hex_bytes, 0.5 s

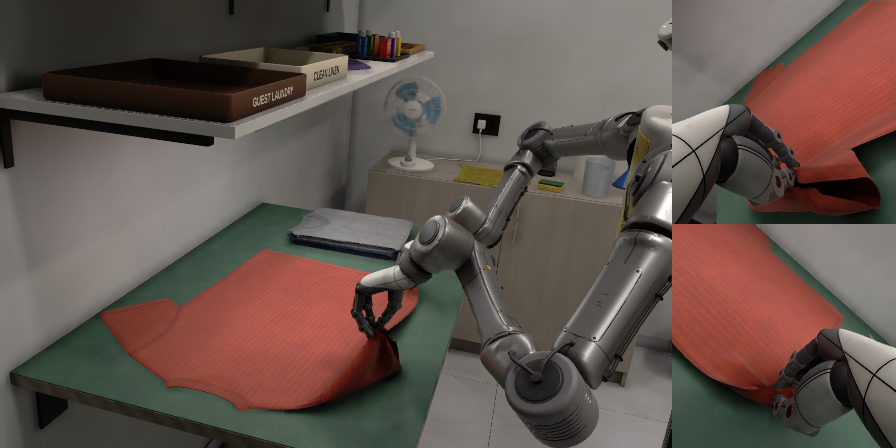R 243 705 1564, -3 100 1, -99 -3 17, 1, tips 18 48 130, 24 65 134, 6 65 134, -11 65 131. L 116 600 1124, -1 100 0, 93 1 -37, 0, tips 19 -50 131, 28 -60 136, 5 -58 135, -12 -54 131. Base. Camera 720, 2 33 94, 100 -6 0

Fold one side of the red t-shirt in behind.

80381F807800800800FFF81E86E7D67FC7AB7F17FE7B67F58017BB801800800800800800800FFF800800800800800800800800800800800800800800800
